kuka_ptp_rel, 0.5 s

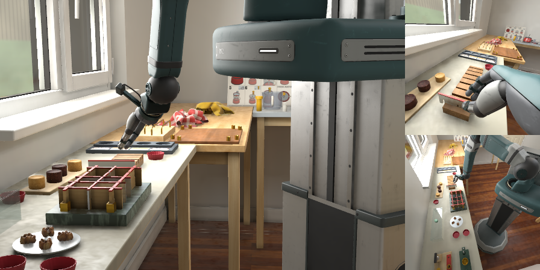R joints 88 66 100 -38 48, 117 -623 114, 46 -36 -81, -56 -83 5, 12, tips 15 33 124, 21 60 126, 4 60 125. Torso joints 836. Base. Camera 575 719 356, -45 -88 -16, -89 46 -1

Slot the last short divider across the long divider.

PTP_REL {A1 -0.53, A2 5.39, A3 -8.87, A4 3.58, A5 -0.17}
GRIP(11.5)
